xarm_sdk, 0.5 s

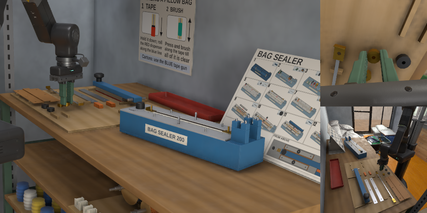R 495 113 43, 0 -1 -100, -99 -12 0, 19. Base. Camera -607 -1275 461, 73 64 -24, 67 -75 4
arm.set_servo_cartesian([495.3, 113.0, 42.7, 179.8, -0.3, -83.2])
arm.set_gripper_position(150)
base.move(0.0, 0.0, 0.0)

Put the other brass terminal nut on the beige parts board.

arm.set_servo_cartesian([495.4, 114.5, 28.7, 180.1, 0.0, -83.0])
arm.set_gripper_position(266)
base.move(0.1, 0.0, 0.0)
